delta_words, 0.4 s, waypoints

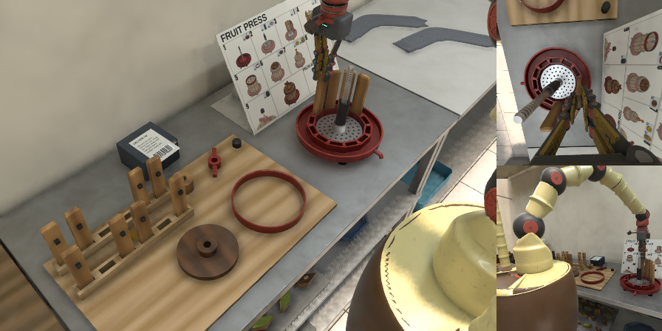R 211 700 1014, 0 100 -1, -72 1 70, 11. Base. Camera 884, 1 72 69, 100 -1 0

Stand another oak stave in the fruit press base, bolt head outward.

R down 11 tipaway 1 ccw 1 close 4 B501501500
